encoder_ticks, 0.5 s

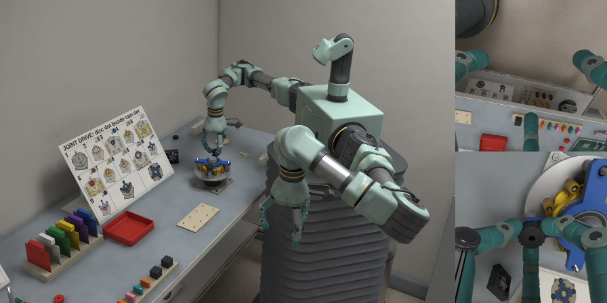R joints 85 74 -84 134 -127 112 165, 339 -336 118, 0 0 -100, 79 62 0, 22, tips 0 -18 147, 17 9 146, -17 9 147. L joints 107 78 -77 123 -129 146 81, 327 392 268, 0 0 -100, 1 100 0, 92, tips 0 54 147, 47 -27 147, -46 -27 146. Torso joints 330. Base. Camera 731 1304 1004, -23 -85 -47, -97 25 1
3016,2891,1092,3568,605,3322,3923,22,0,-18,147,17,9,146,-17,9,147,3267,2934,1167,3452,584,3713,2967,92,0,54,147,47,-27,147,-46,-27,146,330,0,0,2048

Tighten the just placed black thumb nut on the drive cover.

3032,2892,1075,3567,611,3315,3727,27,0,-23,147,20,10,147,-19,10,147,3267,2933,1167,3452,583,3713,2967,92,0,54,147,47,-27,147,-47,-27,146,330,0,0,2048
